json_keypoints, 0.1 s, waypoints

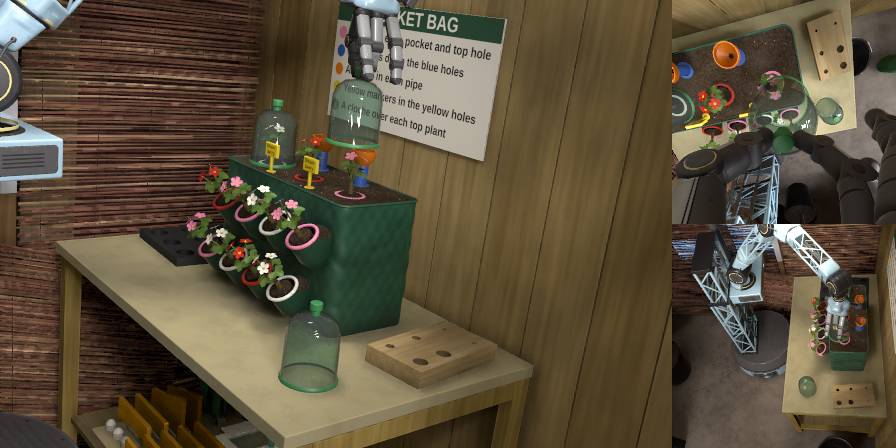R 622 -473 555, 0 0 -100, -37 -93 0, 18, tips 0 -23 175, 30 95 176, 0 19 178, -30 102 174. Camera -540 -1615 682, 68 68 -27, 72 -68 11
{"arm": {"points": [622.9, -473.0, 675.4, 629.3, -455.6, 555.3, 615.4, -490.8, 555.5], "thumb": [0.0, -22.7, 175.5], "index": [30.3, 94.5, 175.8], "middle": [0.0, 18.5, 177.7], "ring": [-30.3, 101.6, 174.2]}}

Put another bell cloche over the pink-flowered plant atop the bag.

{"arm": {"points": [654.1, -453.6, 675.0, 658.0, -442.0, 555.0, 649.6, -464.2, 555.0], "thumb": [0.0, -10.3, 171.5], "index": [30.3, 94.6, 175.7], "middle": [0.0, 0.3, 170.2], "ring": [-30.3, 107.6, 170.0]}}
